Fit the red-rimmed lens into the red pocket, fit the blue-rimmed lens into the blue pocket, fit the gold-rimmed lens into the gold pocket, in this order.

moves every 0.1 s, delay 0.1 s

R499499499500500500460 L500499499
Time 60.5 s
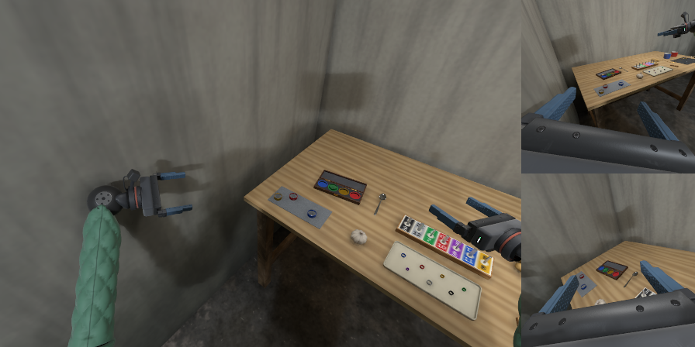C540 R622618357475519595597503525110e599684212 L443634386590519539533529410110e404685255

R495500503499500500460
R488502509498500499460
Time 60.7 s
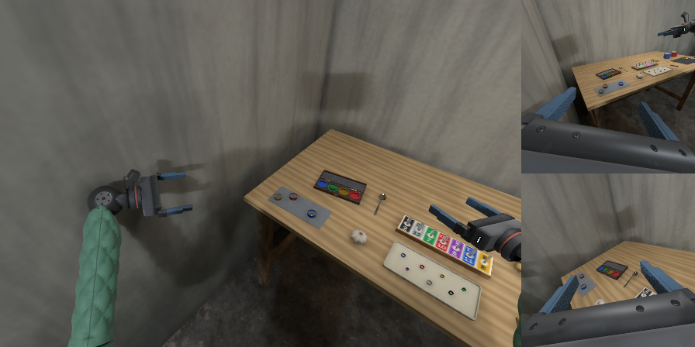C540 R622618357475519595597503525110e599684212 L443634386590519539533529410110e405685255

R478506518496501499463
R469510526494501499500
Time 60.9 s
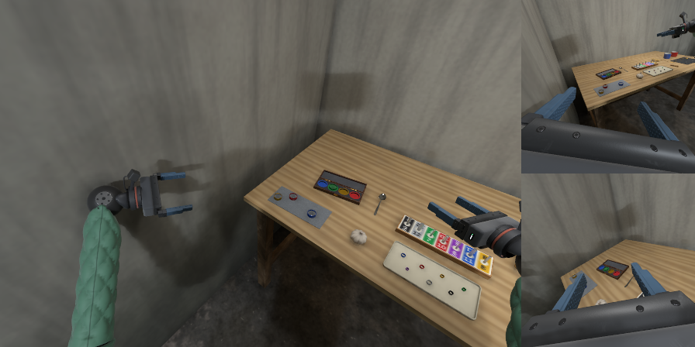C540 R619619360475521595597503525070e598684214 L443634386590519539533529410110e404685255

R463512531493501498500
R462514532492501498500e484505537
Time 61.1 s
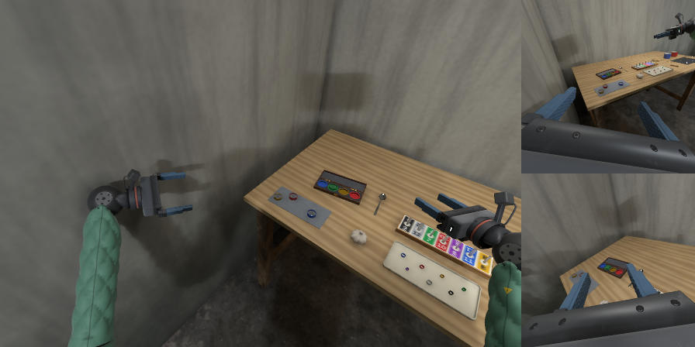C540 R612622367476526594597504524065e597685219 L443634386590519539533529410110e404685255

R461514532492501498500e481505539
R461514532492501498500e481504539
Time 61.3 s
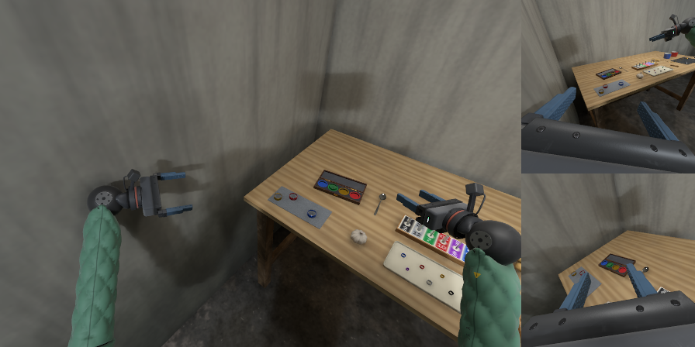C540 R604625374477532592597503523065e593687226 L443634385590519539533529410110e405685255

R461515532492501498500e480502538
R463515532492502498500e479501538
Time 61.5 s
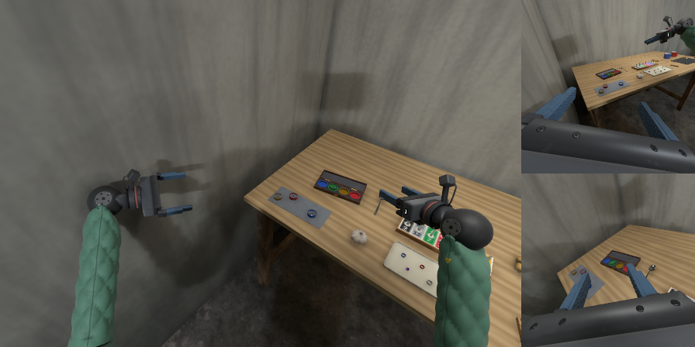C540 R595629381479538590598503522065e589687234 L443634385590519539533529410110e405685255

R462516532492502498500e478500537
R463516532492501498500e478499536
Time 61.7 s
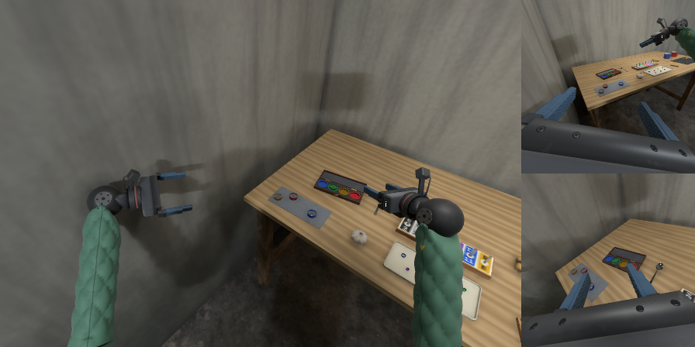C540 R587633388481543588598503520065e585688241 L443634385590519539533529410110e405685255

R463517532492501498500e477497535
R464518531492501498500e477496533
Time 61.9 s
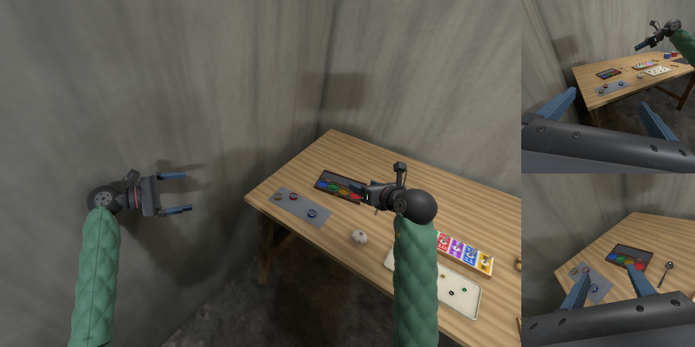C541 R579636395482548586598503519065e580688248 L443634385590519539533529410110e405685254

R467517528493501499500e480496530
R474513522494501499500e514493523
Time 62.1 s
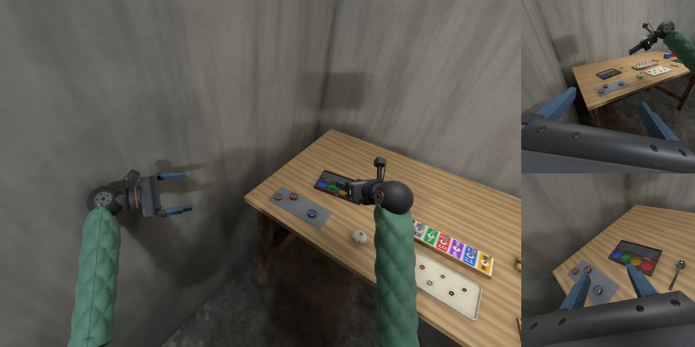C541 R571641402484554583598502518065e575687255 L443634385590519539533529410110e405685254

R477511518495501499500e555487520
R479512519495501499500e578478524
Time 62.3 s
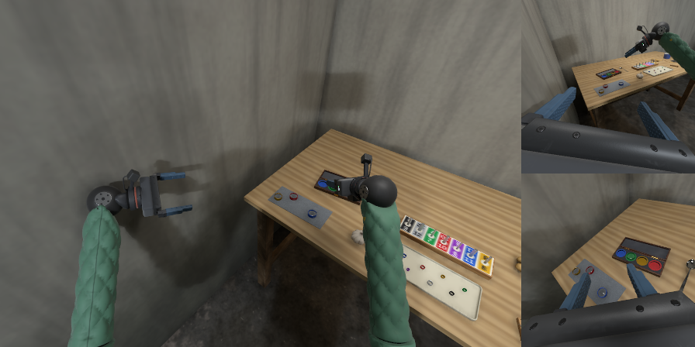C541 R566644407485557580599502517065e576686259 L443634385590519539533529410110e406685254

R476517522494500499500e577470532
R472520525494500499500e562465541
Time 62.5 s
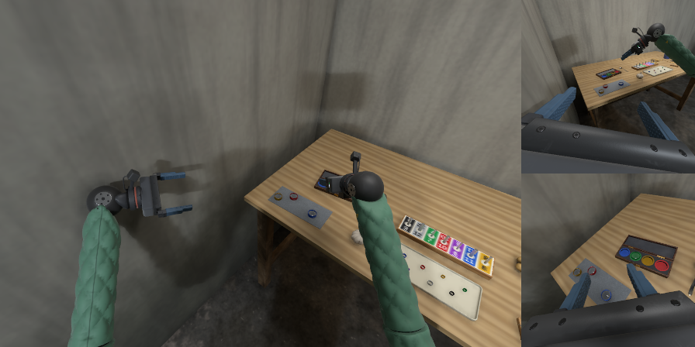C541 R560647412486561578599502516065e592682264 L443633385590519539533529410110e405685254

R469523526493501499500e540468544
R467525527492501498500e521471546 L499499499
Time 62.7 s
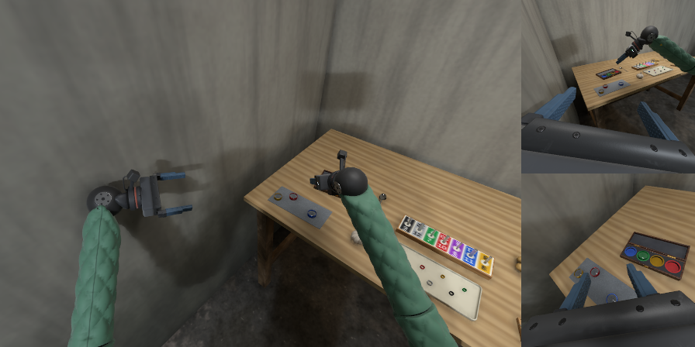C541 R553652418488565575599501515065e605675272 L443634385590519539533529410110e404685254

R468527527492501498500e504477544
R470528526492501499500e493482540
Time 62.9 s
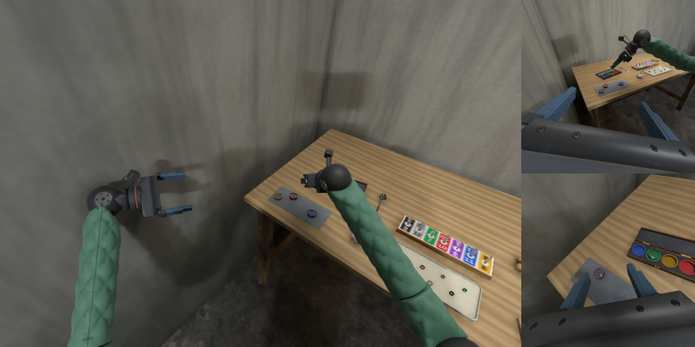C541 R546658424490569571599500514065e610669281 L443634385590519539533529410110e405685254

R475528521493501499500e488487533
R481524516495500499500e486491524
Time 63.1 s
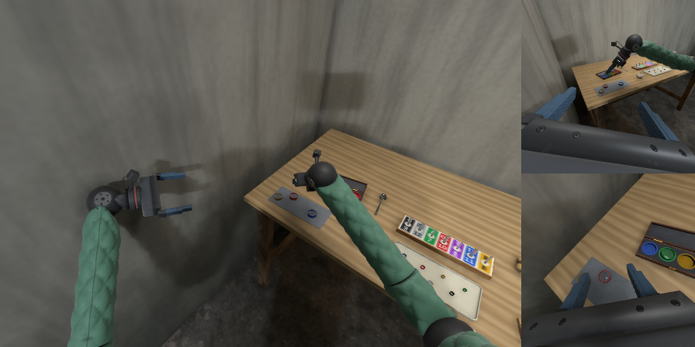C541 R540665429491573567599500513065e609665289 L443634384590519539533529410110e405685253

R486518511496500499500e487495517
R492512506497500500500e491497512 L501498498
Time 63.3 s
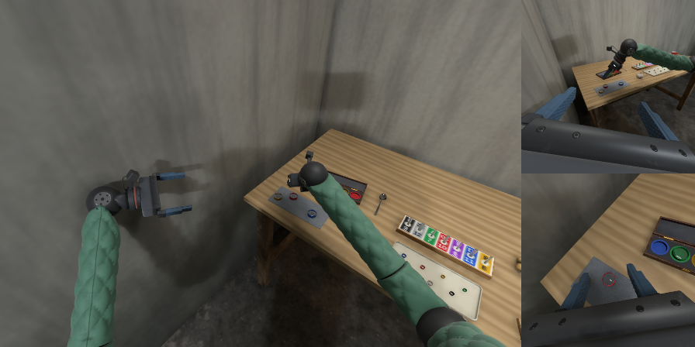C541 R536670433492576565599500512065e607663294 L443634384590519539533529410110e405685253

R497505502e495498506
hold
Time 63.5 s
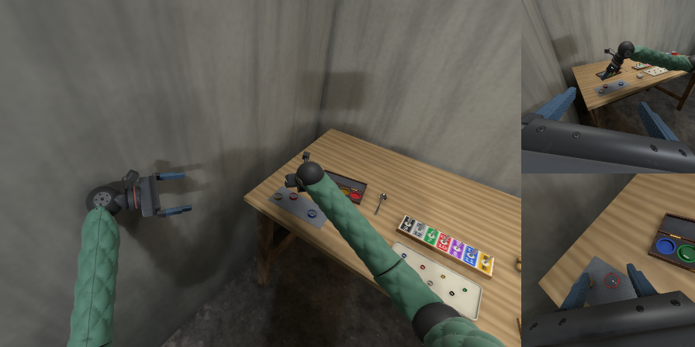C541 R535672434492577563599500512065e605662296 L443633384590519539533529410110e405685253

L501498499
hold
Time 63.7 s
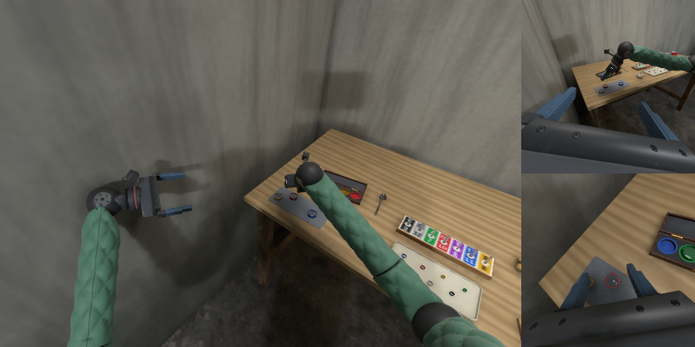C541 R535673434492577563599500512065e605662296 L443634384590519539533529410110e405685253

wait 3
R502497498
hold
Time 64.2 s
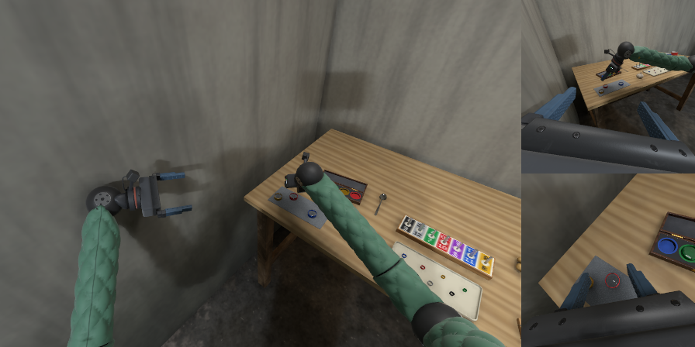C541 R535673434492577563599500512065e605662296 L443634384590519539533529410110e405685253

hold
hold
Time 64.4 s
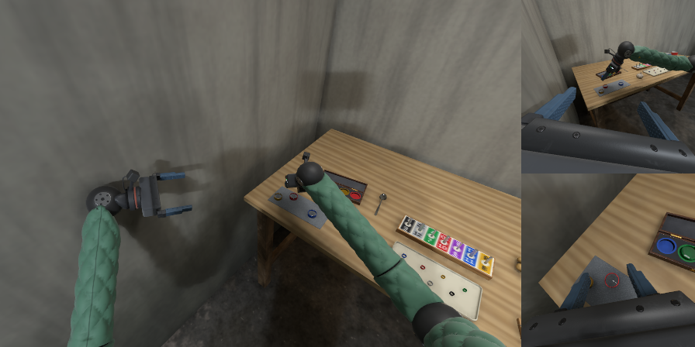C541 R535672434492577563599500512065e605662296 L443634384590519539533529410110e405685253

R500505499500500500488
R500512499e500499501
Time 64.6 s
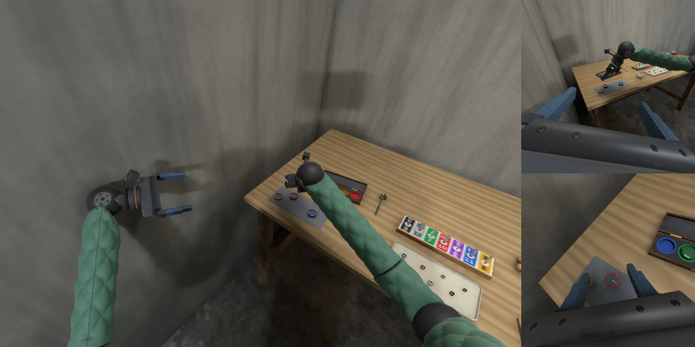C541 R535672434492577563599500512065e605662296 L443634384590519539533529410110e405685253

R500519499e502498501
R500522500e503498501
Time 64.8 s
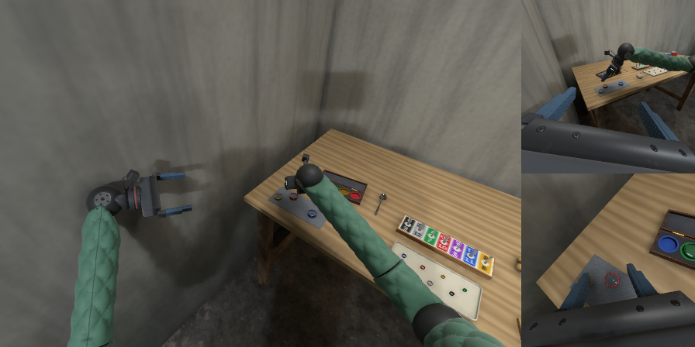C541 R535676434492577563599500512065e605663296 L443634384590519539533529410110e405685253

R500522499e503499501
R501517499e502498502
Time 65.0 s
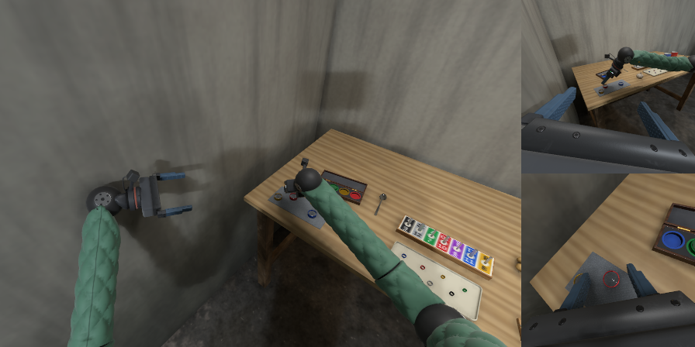C541 R535681434492577563599500512065e607662295 L443634384590519539533529410110e405685253

R501512499e501498502
R500508499e499498503
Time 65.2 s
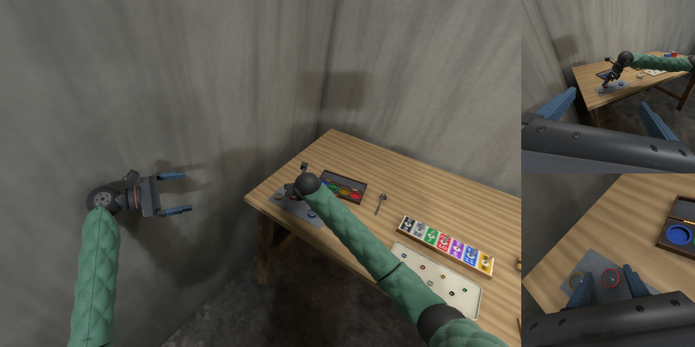C541 R535685434492577563599500512053e608662295 L443634384590519539533529410110e405685253

R500504499e498499503
hold
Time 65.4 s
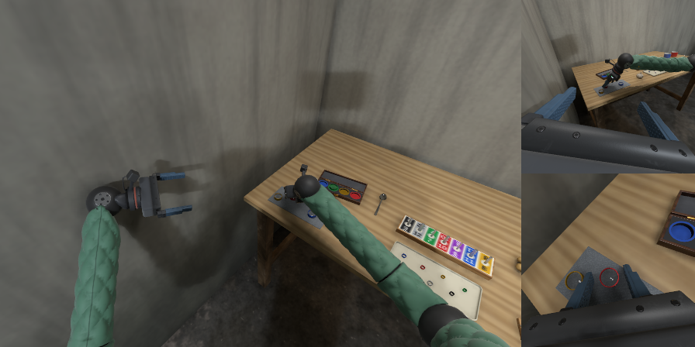C541 R535687434492577563599500512053e608662295 L443634384590519539533529410110e405685253

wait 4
R500498499
hold
hold
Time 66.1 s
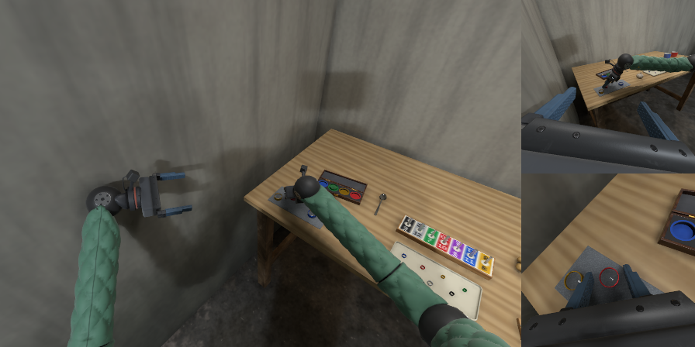C541 R535688434492577563599500512053e608662295 L443634384590519539533529410110e405685253

hold
R500498499500500500460
R500498499500500500460
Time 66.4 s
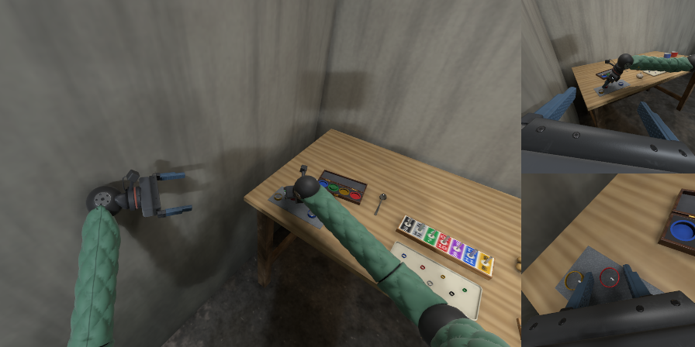C541 R535688434492577563599500512053e608662295 L443634384590519539533529410110e405685253

R501498499500500500460
R501499499500500500490
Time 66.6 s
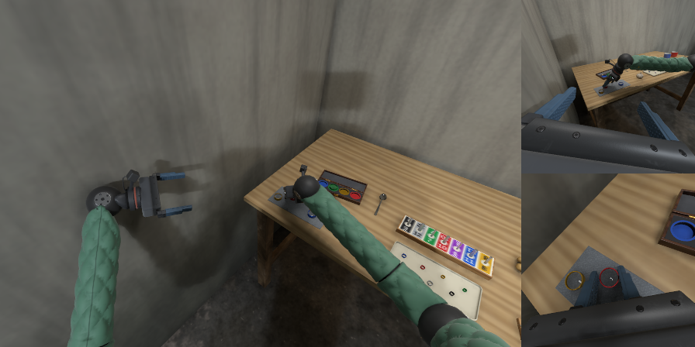C541 R534687434492577563599500512034e608662295 L443634384590519539533529410110e405685253

R503494499500500500490
R506486499500500500490
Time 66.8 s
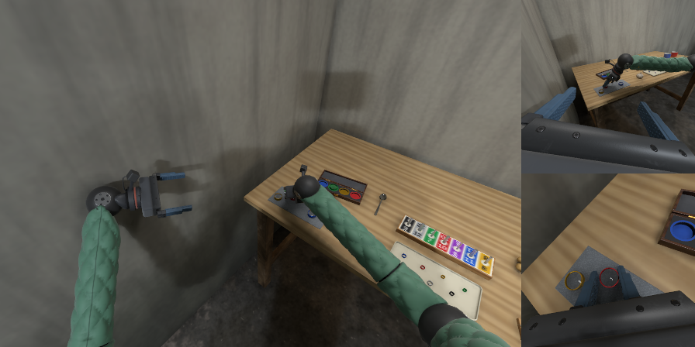C541 R535687434492577563599500512034e608662295 L443634384590519539533529410110e405685253

R517479499500502500500
R532478498500504500500
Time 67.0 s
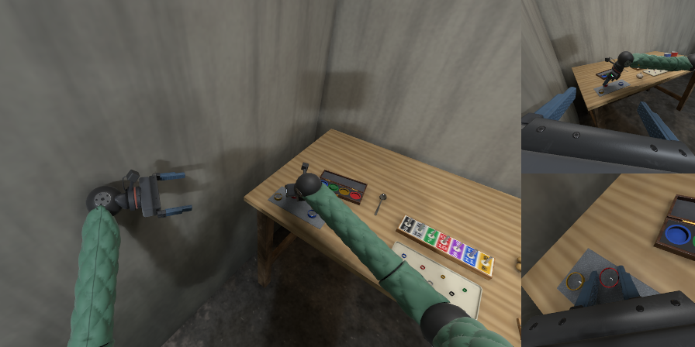C541 R536684434493577563599500512034e609661295 L443634384590519539533529410110e405685253

R544479498500506500500
R550484498500507500500
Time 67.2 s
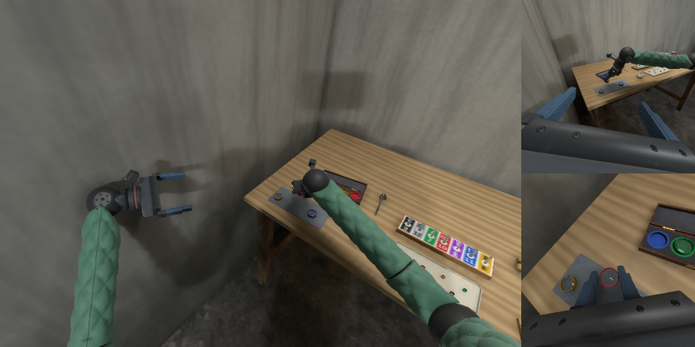C541 R544679434495577563600500508034e613660294 L443634384590519539533529410110e405685253

R553489499500508500500
R555493499500508500500
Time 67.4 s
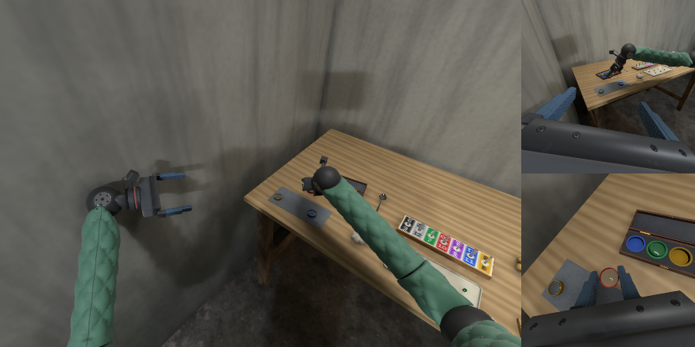C541 R555676433498577564600500503034e618658293 L443634384590519539533529410110e405685253

R554496499500508500500
R553497499500508500500
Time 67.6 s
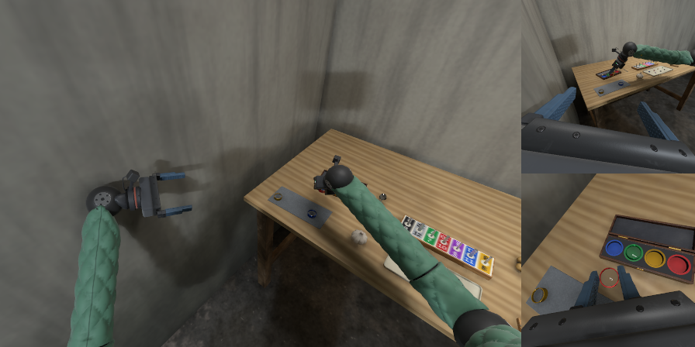C541 R567675433502577563600500497034e624657290 L443634384590519539533529410110e405685253

R554500498500508500500
R552503498500507500500
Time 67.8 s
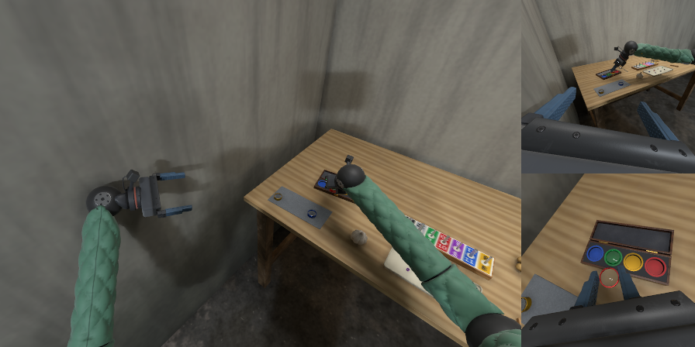C541 R579675433506577563600500491034e628655287 L443634384590519539533529410110e404685253

R548506498500507500500
R540507498501506500500
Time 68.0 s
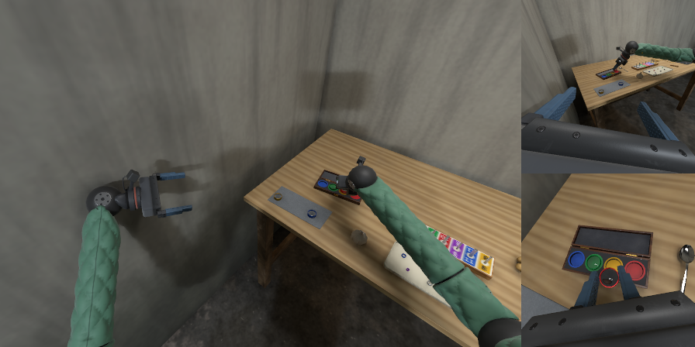C541 R590677433509577563599500486034e633654284 L443634384590519539533529410110e404685253

R529509498501504499500
R517509499500502499500
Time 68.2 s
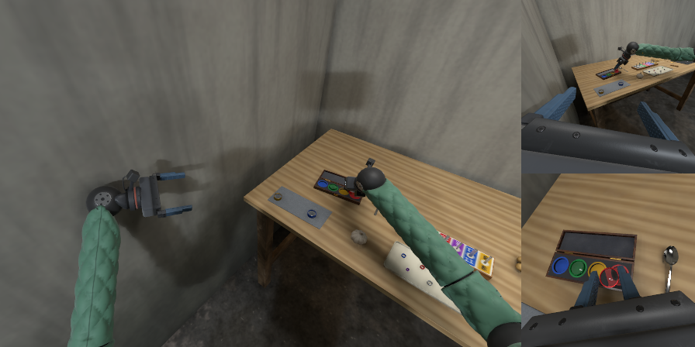C541 R598679433511577563598501482034e635653282 L443634384590519539533529410110e404685253

R508507499
R502502499
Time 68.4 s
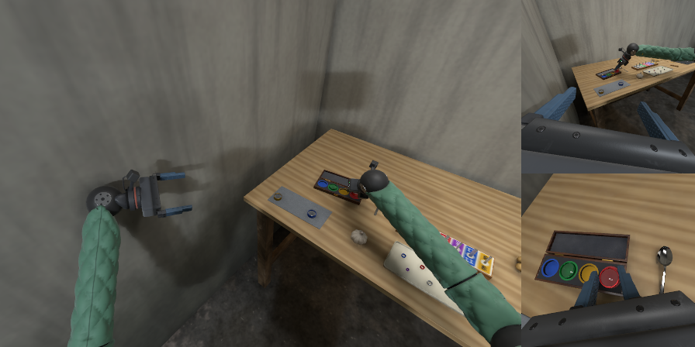C541 R601681433512577562598500481034e636653281 L443634384590519539533529410110e404685254

hold
hold
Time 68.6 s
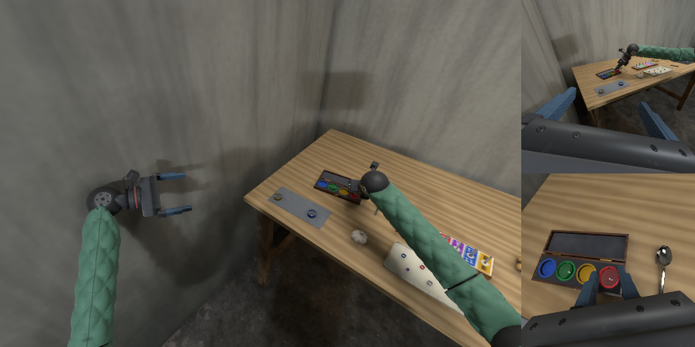C541 R601682433512577562598500481034e637653280 L443634384590519539533529410110e404685253

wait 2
R498498499
hold
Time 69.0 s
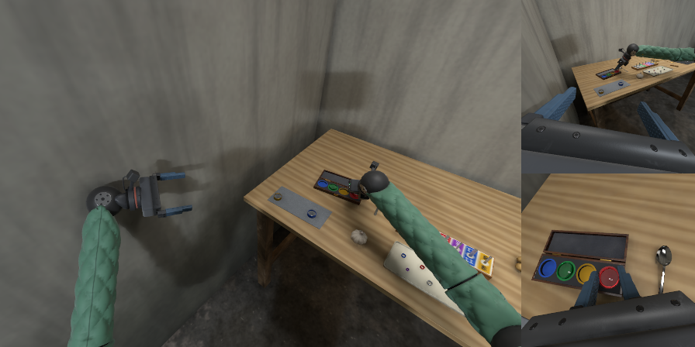C541 R601682433512577562598500481034e637653280 L443634384590519539533529410110e404685254

hold
hold
R499500501
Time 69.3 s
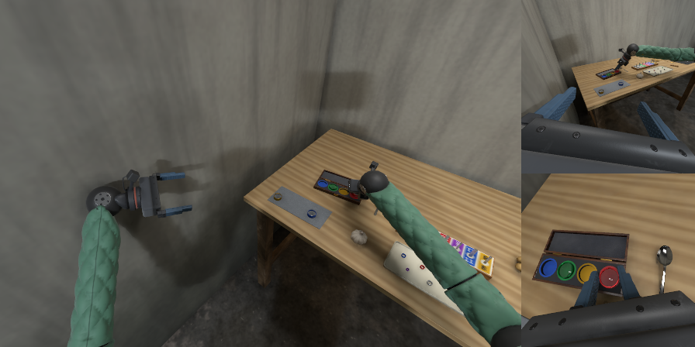C541 R601682433512577562598500481034e636653280 L443634384590519539533529410110e404685253

R498502503
R498503502
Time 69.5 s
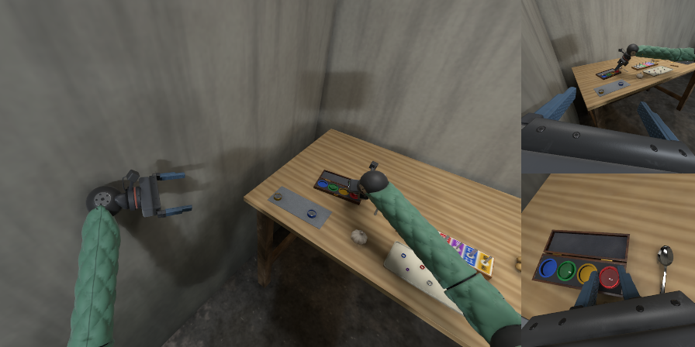C541 R601682434512577562598500481034e636653281 L443634384590519539533529410110e404685254

R499502500
R500501498
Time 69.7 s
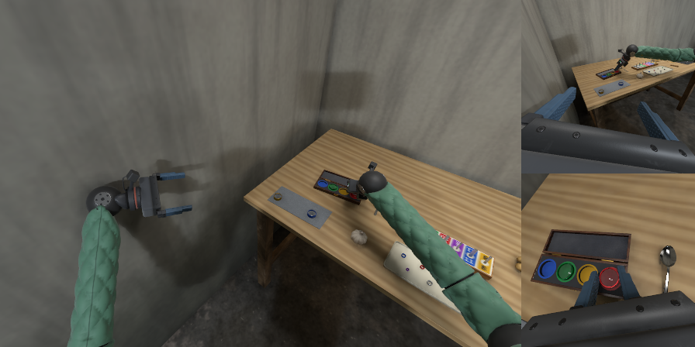C541 R600683434512577562598500481034e636653281 L443634384590519539533529410110e404685253

hold
R500499499
